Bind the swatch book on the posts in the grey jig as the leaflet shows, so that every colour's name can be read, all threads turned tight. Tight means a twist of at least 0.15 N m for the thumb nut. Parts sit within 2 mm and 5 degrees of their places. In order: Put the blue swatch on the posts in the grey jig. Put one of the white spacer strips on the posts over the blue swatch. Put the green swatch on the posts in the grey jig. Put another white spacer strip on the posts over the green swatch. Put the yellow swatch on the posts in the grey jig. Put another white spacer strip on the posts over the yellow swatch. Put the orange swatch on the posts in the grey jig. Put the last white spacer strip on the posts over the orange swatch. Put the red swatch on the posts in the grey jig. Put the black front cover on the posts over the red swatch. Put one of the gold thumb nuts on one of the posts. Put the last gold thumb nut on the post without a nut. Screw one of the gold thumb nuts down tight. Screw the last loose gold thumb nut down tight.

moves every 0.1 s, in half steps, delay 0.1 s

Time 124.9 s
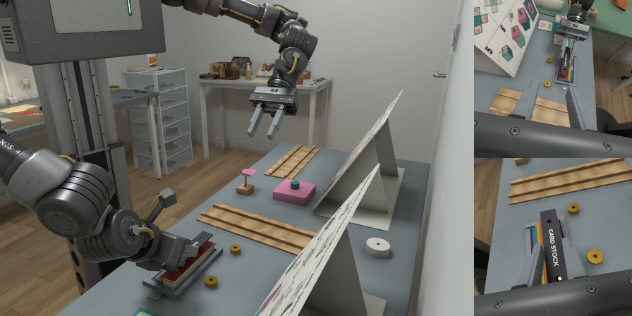C522 R473608399540562568586500449027e395524363 L513562440460560431413500550039e543509548

L512506513
L506510503
hold
hold
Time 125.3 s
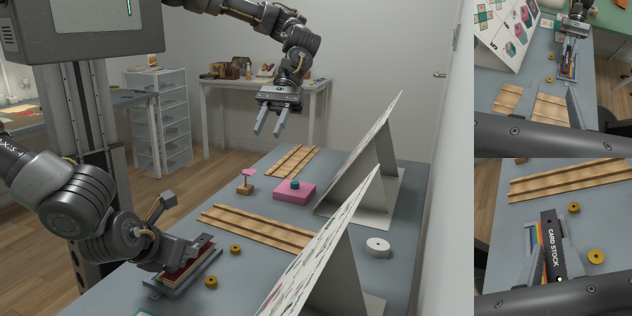C522 R473609399540562568586500449027e396524364 L516563442460560431413500550039e543507552

L498500500
hold
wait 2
R502502500
R502504500
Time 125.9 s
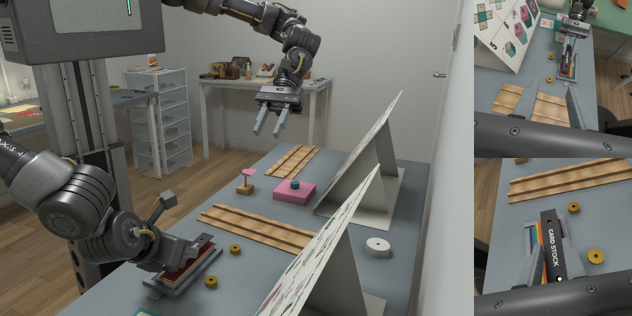C522 R473609399540562568586500449027e396524364 L516563442460560431413500550039e542507552

R500506500
hold
R500504500
R500506502
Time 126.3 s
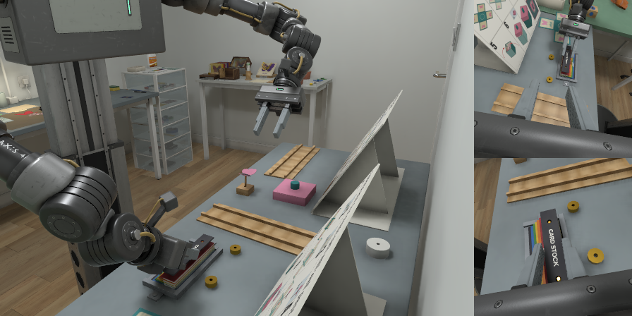C522 R473610399540562568586500449027e396525364 L516563442460560431413500550039e542507552

R500506502
R500504500
hold
hold
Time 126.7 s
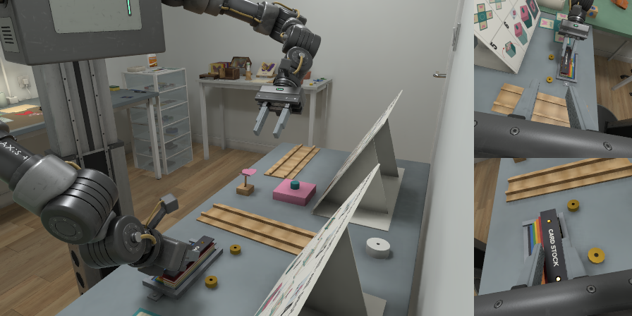C522 R473611399540562568586500449027e397525365 L516563442460560431413500550039e542507552

hold
R500504500
R500506500500498500510
hold
hold
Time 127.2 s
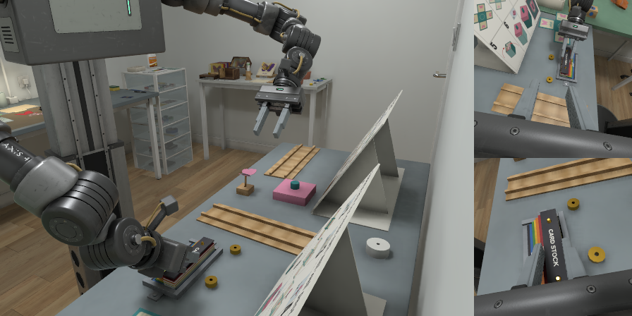C522 R473612399539562568587500450027e398526366 L516563442460560431413500550039e543507552

hold
hold
hold
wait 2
R500490500 L496506497
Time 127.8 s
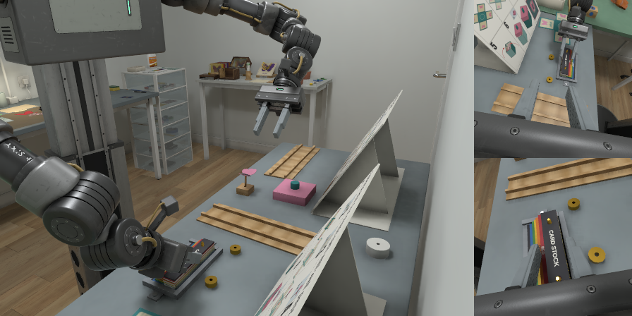C522 R473612399539562568587500450037e398526366 L516563442460560431413500550039e543507552

R498478498 L491518489500498500500
R496456497 L485534480500492500500
R491436493 L480550468498488500500
R484424486 L473564459498484500500
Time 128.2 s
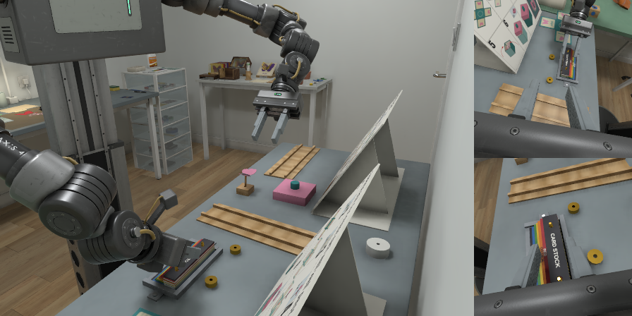C522 R472605398539562568587500450037e393521361 L513568439462560429412500547039e541513549

R475422475 L470576453498478500500
R456440457 L468580450498476500500
R443464443 L468580452498476500500
R436484435 L466582450498476498500
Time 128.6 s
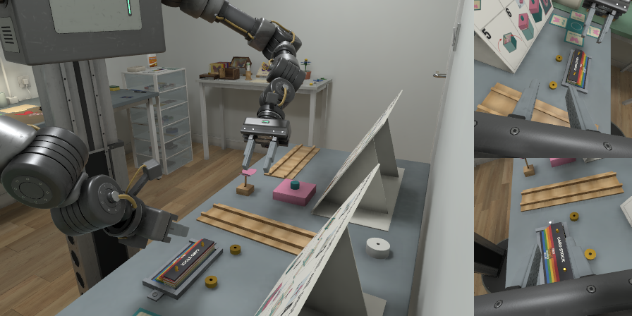C522 R467592393539562568587500450037e385514355 L508582431471559424406500535039e536524543

R438500439 L468582452498476498500
R451512450 L470576453498478500500
R465518464500500500500 L475570459498480500500
R481520480 L477560464498486500500
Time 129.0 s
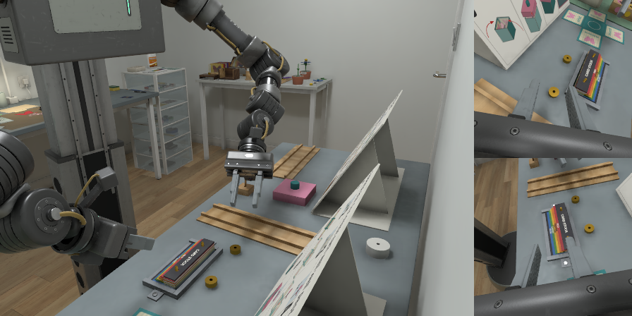C522 R454591381539562568587500450037e376510351 L501599420484558420402500519039e525539535

R491518493 L480546472500490500500
R498510498 L486530482
L493518489
L498508496
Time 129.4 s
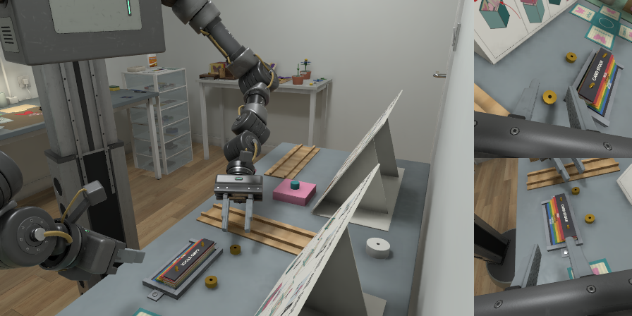C522 R451594378539562568587500450037e376511351 L496609414490558419401500512039e517547529

hold
hold
hold
L499510494
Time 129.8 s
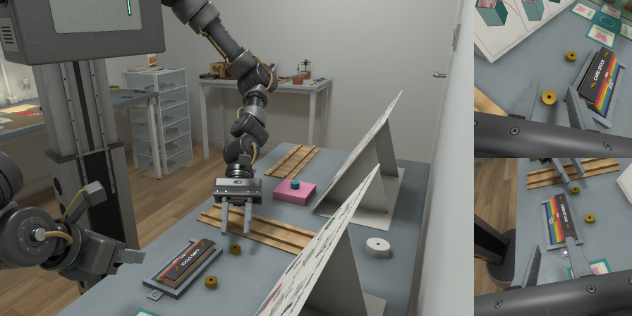C522 R452594378539562568587500450037e376511351 L496610414490558419401500512039e517548528

L499522490
L499532490
L499536494
L500530496
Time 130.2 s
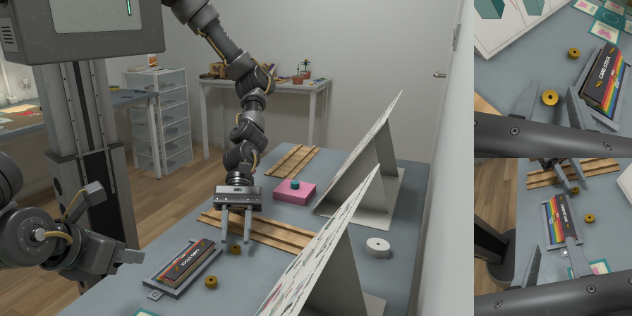C522 R452594378539562568587500450037e376511351 L496616412490558419401500512039e514550525

L500520498
hold
L502514500502500498478
hold
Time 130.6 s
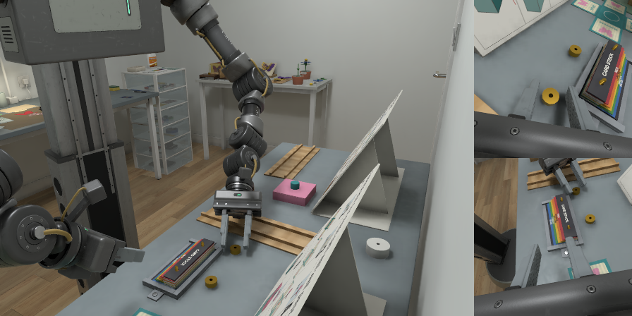C522 R451594378539562568587500450037e376511351 L496617412489556418401499512039e513550524

hold
hold
L506512499
hold
